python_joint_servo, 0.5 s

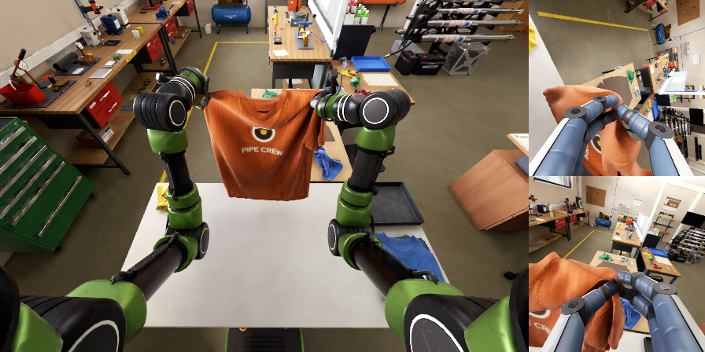R joints 4 34 126 42 -101 74, 682 -178 711, 95 0 -31, 10 -95 29, 0, tips 0 -3 144, 12 9 145, -12 6 147. L joints -2 33 128 13 -71 158, 684 182 713, 79 0 -62, 57 -38 73, 0, tips 0 4 145, 12 -5 147, -12 -4 146. Torso joints 843. Base. Head 0 52. Camera 111 0 1042, 62 0 -79, 0 -100 0
right.servo_j([0.062, 0.589, 2.204, 0.726, -1.757, 1.289])
right.gripper.move(0.000)
right.move_thumb(0.000, -0.003, 0.144)
right.move_index(0.012, 0.009, 0.145)
right.move_middle(-0.012, 0.006, 0.147)
left.servo_j([-0.031, 0.572, 2.235, 0.227, -1.247, 2.762])
left.gripper.move(0.000)
left.move_thumb(0.000, 0.004, 0.145)
left.move_index(0.012, -0.005, 0.147)
left.move_middle(-0.012, -0.004, 0.146)
torso.move(0.843)
base.move(0.000, 0.000, 0.000)
head.move(0.001, 0.902)

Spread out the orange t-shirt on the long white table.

right.servo_j([0.075, 0.687, 1.965, 0.727, -1.666, 1.181])
right.move_thumb(0.000, 0.025, 0.125)
right.move_index(0.012, -0.012, 0.134)
right.move_middle(-0.012, -0.019, 0.133)
left.servo_j([-0.010, 0.624, 2.026, 0.277, -1.037, 2.695])
left.move_thumb(0.000, -0.027, 0.124)
left.move_index(0.012, 0.021, 0.132)
left.move_middle(-0.012, 0.019, 0.132)
head.move(0.000, 0.903)
